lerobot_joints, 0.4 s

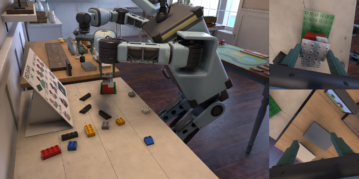R joints 140 49 -103 92 101 -90 -30, 559 -305 178, 1 0 -100, 95 -32 0, 77. L joints 125 -1 -93 92 -88 87 -1, 423 -90 100, 0 1 -100, -100 6 0, 63. Torso joints 321. Base. Camera 427 1066 561, -13 -89 -44, -99 13 3
{"right_j1.pos": 140.4, "right_j2.pos": 49.4, "right_j3.pos": -103.0, "right_j4.pos": 92.0, "right_j5.pos": 101.4, "right_j6.pos": -89.8, "right_j7.pos": -29.9, "right_grip.pos": 70, "left_j1.pos": 125.0, "left_j2.pos": -0.8, "left_j3.pos": -93.1, "left_j4.pos": 92.4, "left_j5.pos": -87.7, "left_j6.pos": 87.2, "left_j7.pos": -0.6, "left_grip.pos": 57, "t1.pos": 320.7, "forward.pos": 0.0, "left.pos": 0.0, "turn_left.pos": 0.0}

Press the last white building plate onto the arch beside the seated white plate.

{"right_j1.pos": 140.4, "right_j2.pos": 49.4, "right_j3.pos": -103.0, "right_j4.pos": 92.0, "right_j5.pos": 101.4, "right_j6.pos": -89.8, "right_j7.pos": -29.9, "right_grip.pos": 70, "left_j1.pos": 124.2, "left_j2.pos": -1.3, "left_j3.pos": -93.4, "left_j4.pos": 91.7, "left_j5.pos": -88.4, "left_j6.pos": 86.3, "left_j7.pos": 0.1, "left_grip.pos": 48, "t1.pos": 320.7, "forward.pos": 0.0, "left.pos": 0.0, "turn_left.pos": 0.0}
